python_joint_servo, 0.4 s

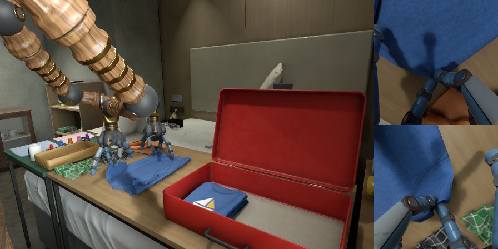R joints -22 49 -79 69 49 -80 -20, 424 357 56, -2 8 -100, -31 95 8, 0, tips 0 -9 180, 116 0 177, 0 11 180, -120 0 176. L joints 57 49 -85 73 49 -82 35, 701 417 35, 0 1 -100, -95 -31 0, 0, tips 0 9 179, 116 0 177, 0 -10 179, -116 0 177. Torso joints 497. Base. Camera 54 -756 502, 58 78 -23, 79 -61 -4
right.servo_j([-0.382, 0.859, -1.375, 1.197, 0.864, -1.388, -0.342])
right.gripper.move(0.000)
right.move_thumb(0.000, -0.009, 0.180)
right.move_index(0.116, 0.000, 0.177)
right.move_middle(0.000, 0.011, 0.180)
right.move_ring(-0.120, 0.000, 0.176)
left.servo_j([0.993, 0.852, -1.487, 1.274, 0.850, -1.437, 0.617])
left.gripper.move(0.000)
left.move_thumb(0.000, 0.009, 0.179)
left.move_index(0.116, 0.000, 0.177)
left.move_middle(0.000, -0.010, 0.179)
left.move_ring(-0.116, 0.000, 0.177)
torso.move(0.497)
base.move(0.000, 0.000, 0.000)

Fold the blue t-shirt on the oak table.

right.servo_j([-0.363, 0.857, -1.373, 1.220, 0.867, -1.394, -0.348])
right.move_thumb(0.000, 0.010, 0.169)
right.move_middle(0.000, -0.015, 0.164)
right.move_ring(-0.115, 0.000, 0.177)
left.servo_j([0.991, 0.854, -1.484, 1.278, 0.851, -1.443, 0.620])
left.move_thumb(0.000, -0.007, 0.169)
left.move_middle(0.000, 0.013, 0.164)
left.move_ring(-0.116, 0.000, 0.176)
